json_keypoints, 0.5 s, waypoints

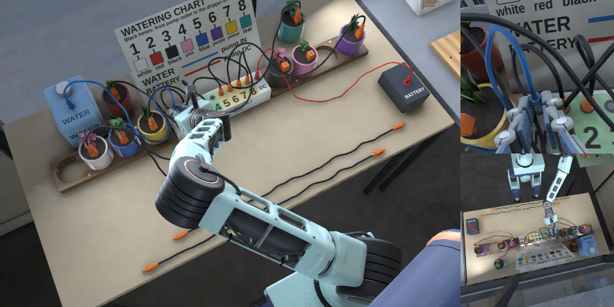R 673 135 102, 70 15 -70, 21 -98 0, 13. Base. Camera 47 268 1200, 36 -18 -92, -45 -89 -1
{"arm": {"points": [588.6, 116.6, 186.0, 669.1, 151.3, 102.3, 676.2, 118.6, 102.3]}, "base": [0.0, 0.0, 0.000]}

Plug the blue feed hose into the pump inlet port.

{"arm": {"points": [587.4, 121.8, 186.0, 669.3, 149.9, 102.3, 673.6, 130.4, 102.3]}, "base": [-0.1, 0.1, 0.000]}
